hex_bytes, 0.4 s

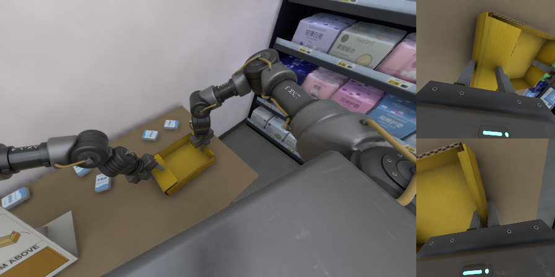R -30 645 420, 0 100 0, 77 0 64, 9. L -223 595 260, 27 93 23, 72 -36 59, 47. Base. Camera 666, 0 80 60, 100 0 0

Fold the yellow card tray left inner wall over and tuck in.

800800800800800800EB480A8048308977F97F8953800800800
